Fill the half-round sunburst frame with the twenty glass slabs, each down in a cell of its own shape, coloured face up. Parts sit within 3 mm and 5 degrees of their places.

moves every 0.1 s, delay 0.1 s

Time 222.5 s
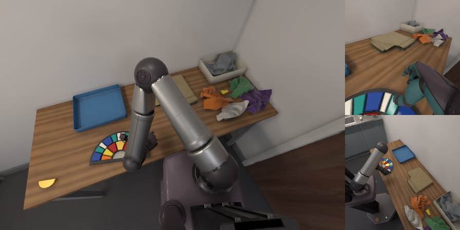C560 R465681319468587537576500565041t515508624i515585626m506543574r490540566l479539559e488568324

R575495551494505495500
R576497551494505495500
R576498552494505494500
R577499552493505494500
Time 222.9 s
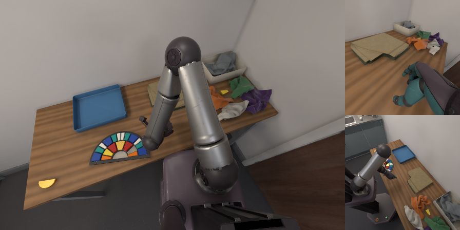C560 R487679335474591533579500561041t515508624i515585626m506543574r490540566l479539559e510558329

R576498552493505495500
R576498552493504495500e561481489
R576497552494504495500
R576496553494504495500
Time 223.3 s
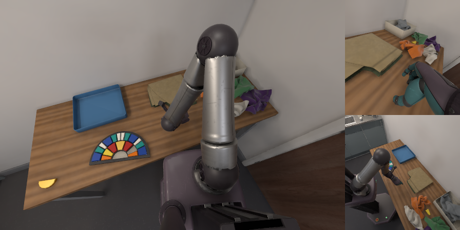C560 R511680351481595526582501557041t515508624i515585626m506543574r490540566l479539559e530550327

R576495552494505495500
R576494553493505495500
R576493553493505495500
R576493553493505496500
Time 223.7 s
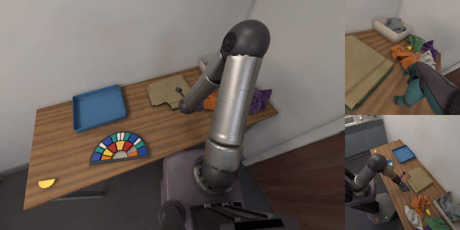C560 R534679367487597520585500553041t515508624i515585626m506543574r490540566l479539559e544547323

R576494553494505496500e527508502
R576497553494504496500e528514508
R576501553493504496500e530521514
R575505552493504496500e531528518
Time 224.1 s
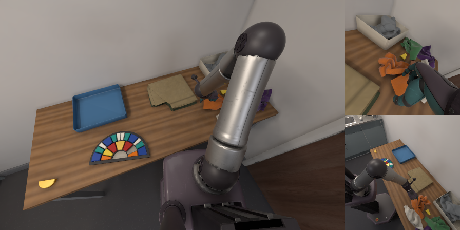C560 R558677384492599513587500548041t515508624i515585626m506543574r490540566l479539559e552548323

R573509551493504496500e532535521
R570512549494504496500e533541521
R562516543494504496500
R552519536495503497500
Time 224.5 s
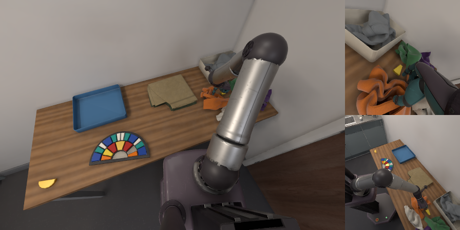C560 R581680400497600505590501544041t515508624i515585626m506543574r490540566l479539559e562558329

R538521526497502498500
R526519517498502498500
R514513509
hold
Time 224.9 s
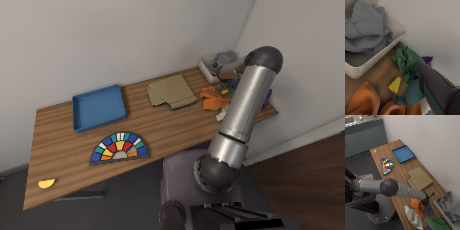C560 R595686410499600500591501542041t515508624i515585626m506543574r490540566l479539559e569570334

hold
R500501499
hold
hold
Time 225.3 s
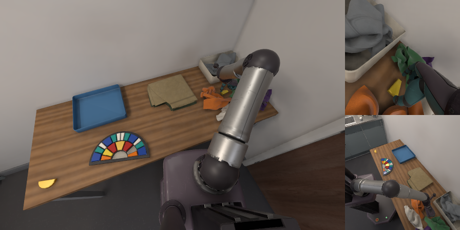C560 R597688411500600500591500541041t515508624i515585626m506543574r490540566l479539559e569572335

hold
hold
R499499499
R498499499
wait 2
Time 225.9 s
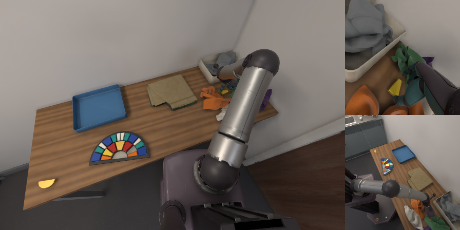C560 R597688411500600500591500541041t515508624i515585626m506543574r490540566l479539559e569572335

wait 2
R500505499
R500510499
R500514499
R500515499t500501500
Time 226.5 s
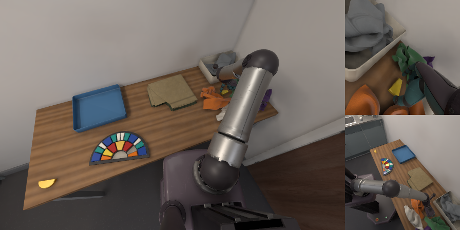C560 R596689411500600500591500541041t515508624i515585626m506543574r490540566l479539559e569573336

R500512499t500506500i500496500m500500499r500500499
R499509499t500505500m500501500r500500501
Rt500504500i500496500r500500501
Rt500503500i500496500m500500501
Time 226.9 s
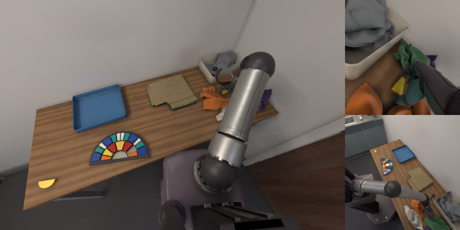C560 R596694411500600500591500541035t515512625i515582626m506543573r490540566l479539559e569576337

R500500499t500503500i500495500
Rt500503500i500500499
R500499499t501504499i501496499m500500499r500500499
R500496499t501509499i501490499m500500497r500500497l500500498
R500489499500499500500t501513498i501485498
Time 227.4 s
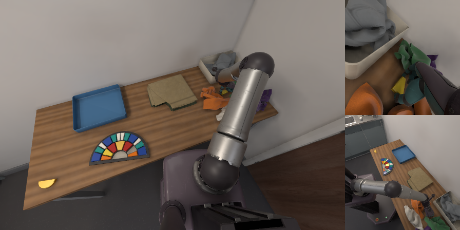C560 R596694411500600500591500541032t515514624i515580625m506543574r490540566l479539559e569577338

R497480497500498500500m500500497r500500497l501500497
R488469491500492500500t501515498i501485498m500500497r500500497
R476462483499485501500m500500497r500500497l501501498
R459462471498474501500m500500497r500500497l500500498
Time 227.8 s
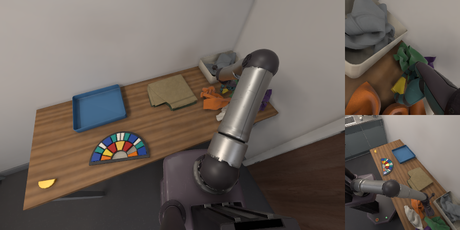C560 R595688410500600500589500545031t515515624i515578625m506544570r490540562l479539556e569573335

R444467460498464501500m500500497r500500497l500500498
R433476452497457500500
R427483447497453500500m500500497r500501497l500501498
R424490445496452500500
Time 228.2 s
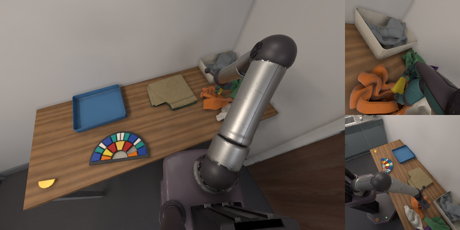C560 R578678399501600498567501575031t515515624i515578625m506544566r490540559l479540554e565556326

R423496444496451500500e504476472
R423501444496451500500m500501498r500501499l500501498e516487477
R423504444496451500500e521495482
R423505445496451499500e519500488
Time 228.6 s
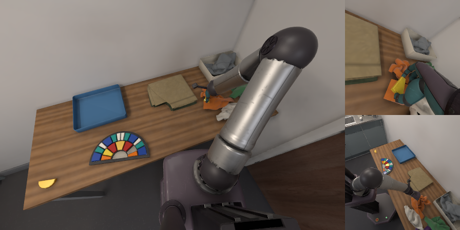C560 R554677382504600495520505598032t515515624i515578625m506544564r490541557l478541551e564547317

R423505446497451499500r499501499e514503494
R423504446498451498500
R423503446498451498500
R423502445499450498500
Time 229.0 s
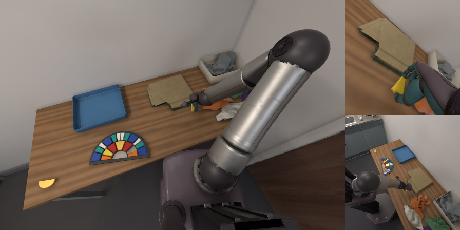C560 R530679365509599494468508594032t515515624i515578625m506545563r490542556l478542551e568547314

R423501445499451498500
R423500445499451498500
R424500445499451498500
R424500444500451498500
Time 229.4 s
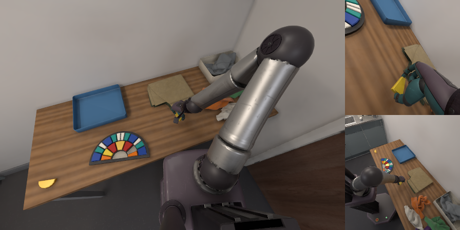C560 R506679349514599499425511565032t515515624i515578625m506545563r490542556l478542551e562547318

R424500444500451498500
R425499444501451497500
R425499444501451497500
R425499444502451498500
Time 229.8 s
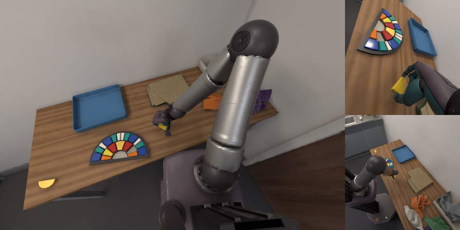C560 R483679332516598508403514518032t515515624i515578625m506545563r490542556l478542551e546546323

R426500444502452498500
R428503445502453499500
R431507447502454499500
R439512452502459500500
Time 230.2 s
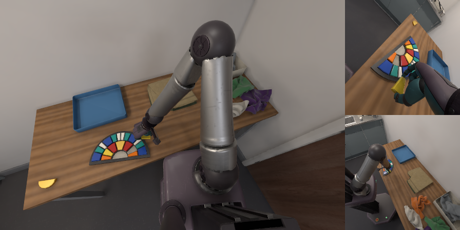C560 R459680316512598517407517467032t515515624i515578625m506545563r490542556l478542551e523546323

R449516460502466500500t500516498r500501499e442521496
R463517470502475500500
R475516479501483500500
R486511488
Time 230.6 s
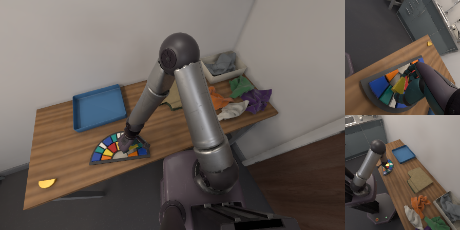C560 R443685304505597522425519437032t514515624i515579625m506545563r490543556l478542551e505552321

R494505494500495501500
hold
hold
hold
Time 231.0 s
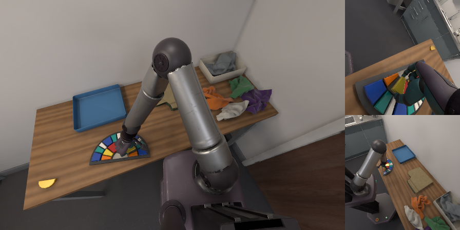C560 R441687302503597523429518432031t514515624i515579625m506545563r490543556l478542551e500555322

hold
hold
hold
R502499500
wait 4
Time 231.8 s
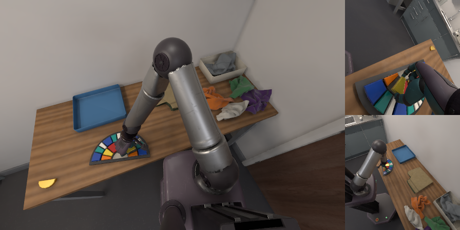C560 R441687302503597523429518432031t514515624i515579625m506545563r490543556l478542551e501555322

R502505498501502500500
R502509498501503501500
R502512497501503501500
R501510498
R501507497
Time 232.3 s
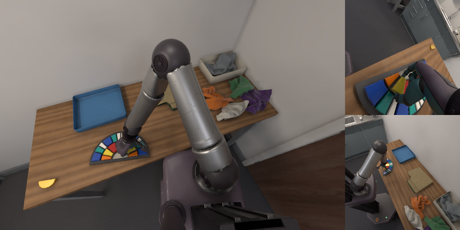C560 R441689302503597523427518434031t514515624i515579625m506545563r490543556l478542551e500557323

R500503496499500499500
R498502498493501495500
R497501501487502490500
R498500503488502490500
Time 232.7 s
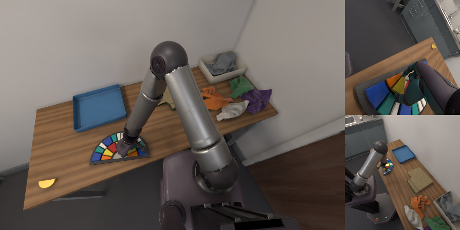C560 R441691301505598522427518434032t514515624i515579625m506545563r490543556l478542551e498559324

R499499503t501511499i501489499
Rt500504500i500496500
Rt500499500i500501500
Rt500497500i500503500
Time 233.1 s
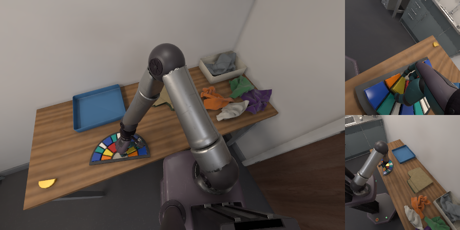C560 R440691302513598511428517433032t514514624i515579625m506545563r490543556l478542551e497560324

Rt500495500i500505500
Rt500496500
Ri500502500m500499504r500499504l500499503
Rt501499500m500499507
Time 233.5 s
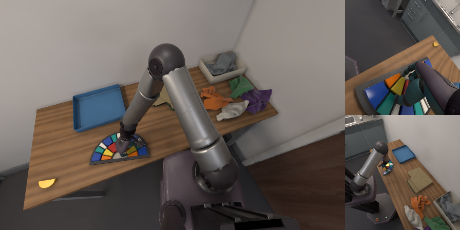C560 R440691302514598511427517433039t514510624i515584625m506545563r490543556l478542551e497560324

Rt501500500m500498507r500498507l501498506
Rm500500506l501499503
Rm500500504r500501503l500500502
Rm500501503r500500502l500500502
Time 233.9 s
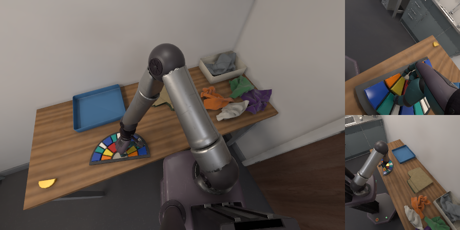C560 R440691302514598511427517433039t515509624i515584625m506543571r490541562l479539556e497560324

Rr500500502
hold
Rm500500501r500500501l500500502
R501498499r500499501
R500490499l501500501
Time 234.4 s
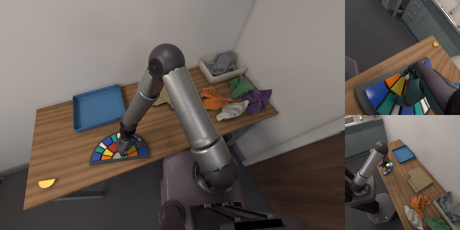C560 R440691302514598511427517433039t515509624i515584625m506544574r490541565l478539559e497560324

R500483498
R500483498e509491498
R500489499499501500500e512500507
Re514508515
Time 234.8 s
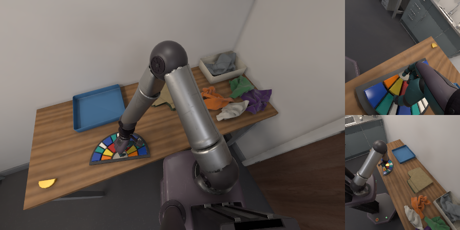C560 R440687302513598511428517433039t515509624i515584625m506544574r490540566l479539559e498558323

R500498500e514512519
R501499499500500500500e515514520
R501499499e515515520
Re516516520
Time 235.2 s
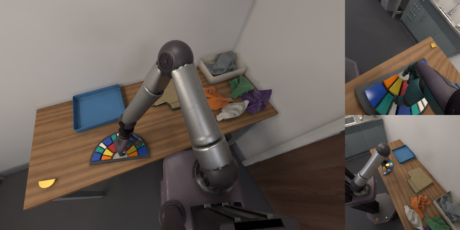C560 R440687302514599510427517434039t515509624i515584625m506544574r490540566l479539559e503560328

Re516518520
Re517520521
Re518522521
Re519525522
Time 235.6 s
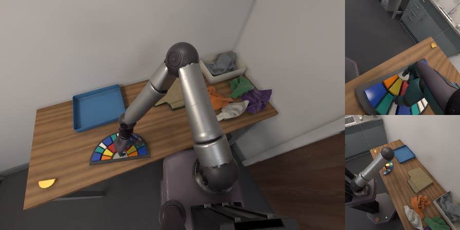C560 R440687302514599510427517433039t515509624i515584625m506544574r490540566l479539559e508566334

Re520529522
Re522533523
Re524538524
Re525544524
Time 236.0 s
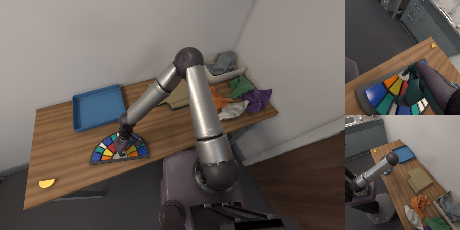C560 R440687302514599510427517433039t515509624i515584625m506544574r490540566l479539559e514574341

Re526549523
R498497499500502500500t500504500i500495500e521552519
R485488494498509500500e506532510
R468478488496518499500t500504500e485509499
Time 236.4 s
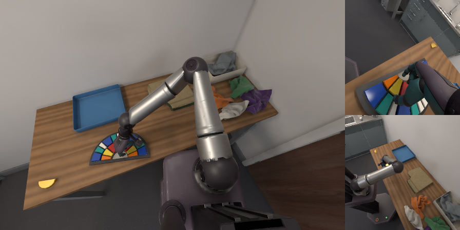C560 R440686301514599510427517434036t515511624i515581625m506544574r490540566l479539559e521588348

R448476480493529498500t500501500i500498500e462489489
R433479474490538498500t501506499i501493499m500500498r500500499l500500499e446480480
R424487470488544499500t500501500i500497500m500500499r500500501l500499500e436477472
R421493468487547501500t500501500i500501500m500500501r500500501e431475463
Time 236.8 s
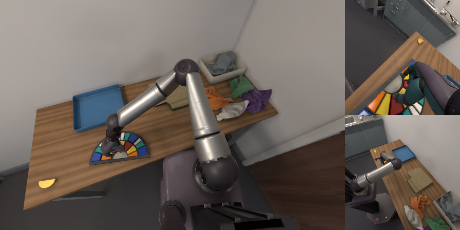C560 R424680295517598497410515458029t515516624i515575625m506544573r490540565l479539559e513589346

R421496467487547503500m500500501r500500501l500500501e430473455
R423497468487547504500e431472447
R426497469488545506500i500501500e434475441
R429498469489544507500e439484440
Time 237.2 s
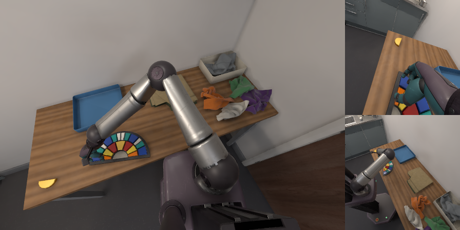C560 R399679285510597477401511506031t515515624i515578625m506544574r490540566l479539560e492581334

R430498469491543508500e444497443
R430498469492543509500e448510447
R435498471493541510500
R443499474494536509500
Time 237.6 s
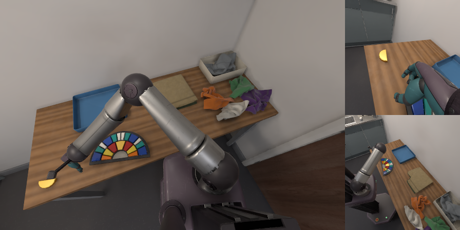C560 R376679276490594467413507549031t515515624i515578625m506544574r490540566l478539560e474579317

R453499478496531508500
R461500481497526507500
R466501483498523507500
R468502485499521506500
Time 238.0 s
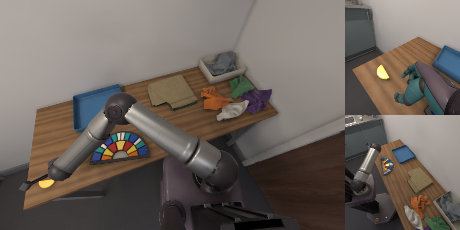C560 R360679269471591469433504574031t515515624i515578625m506544574r490540566l478539560e463585304

R469503485499521506500
R470505485499520505500
R471507485499520505500
R472510485499519505500e483539459
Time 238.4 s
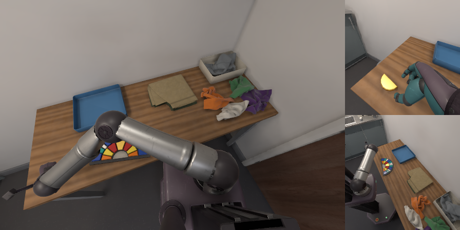C560 R349680265460588475451502587031t515515624i515578625m506544574r490540566l478539560e456592293

R474513486500517505500e485544459
R478515488500515505500
R484516491500512504500
R489517494500509503500
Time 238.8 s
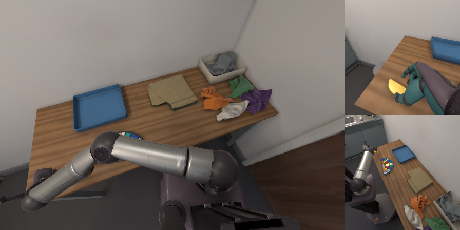C560 R341684261452586483467501595031t515515624i515578625m506544574r490540566l478539560e451604281

R494514496
hold
hold
hold
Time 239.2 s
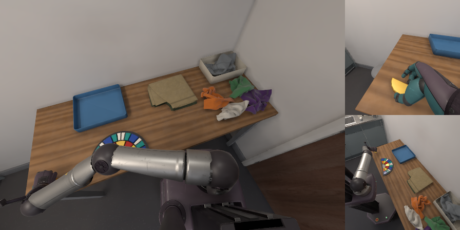C560 R338688260449585486473500596031t515515624i515578625m506544574r490540566l478539560e450611274

hold
R501500500
R501504500
R501509500
R501514500
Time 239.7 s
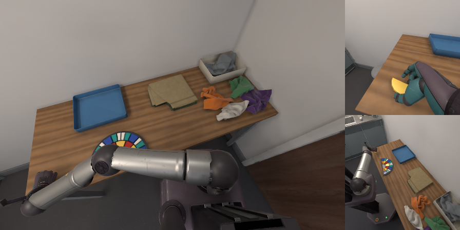C560 R338689260449585486473500596031t515515624i515578625m506544574r490540566l478539560e450612273

R501515500t500501500i500499500
R501512500t500506500i500495500m500500499r500500499l500500499
R502508501t500505500m500500501l501500500
R502505501t500505500i500495500m500500501
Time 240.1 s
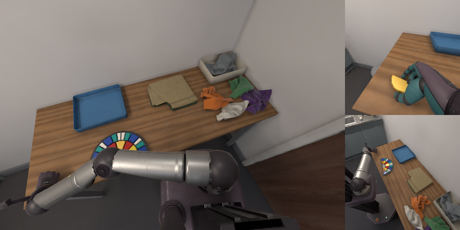C560 R338694260449585486473500596026t515518624i515576625m506544574r490540566l478539559e450615271

Rt500504500i500495500
Rt500499500i500499500
Rt500504499i501496499m500500499
Rt500510498i501491498m500500497r500500497l500500498
Rt501515497i502487497
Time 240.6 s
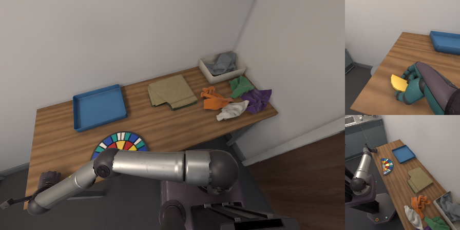C560 R338695260449585486473500596023t515520624i515573625m506543574r490540566l479539560e450616271

R501498500i501487498m500500497r500500497l501500497
R501495500m500500497r500500497l501500497
R502489500m500500497
R503482501500499500500i502487497m500500497r500500497l500500498
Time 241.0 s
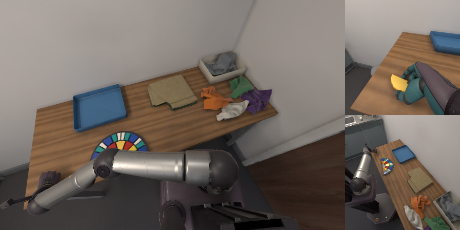C560 R338694260449585486473500596021t515522624i515572625m506544570r490540562l479539556e450616271

R507474504500493500500m500500497r500500497l500500498
R514469508499486500500e506462543
R524468513498475499500i501487497m500500497r500501498l500501498e515452565
R533470518498466499500
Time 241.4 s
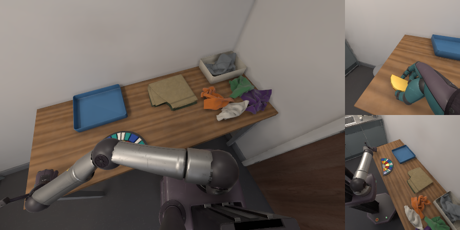C560 R340687261450585481465500594021t515521624i516572625m506544567r490540559l479539553e450609277

R540476521498459498500m500500497r500501498l500501498
R543483521497456498500
R541490519497459498500
R535494516497464498500m500501499r499502499l500501499
